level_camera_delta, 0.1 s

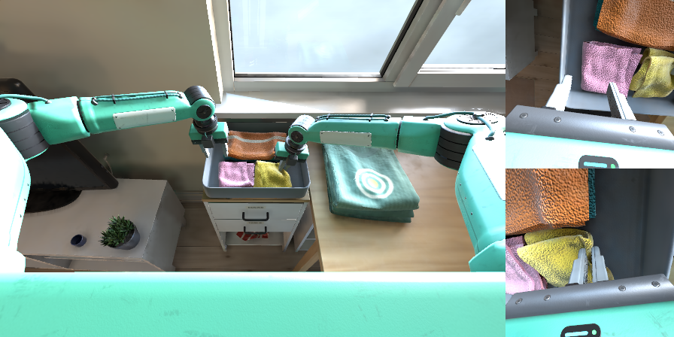R 117 675 483, -18 98 1, 98 18 0, 8. L -125 569 470, 8 100 1, 100 -8 0, 55. Base. Head 0 54. Camera 1460, 0 81 58, 100 0 0

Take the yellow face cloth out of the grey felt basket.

R495483498504500501496 L496498499500500499500 B500500500
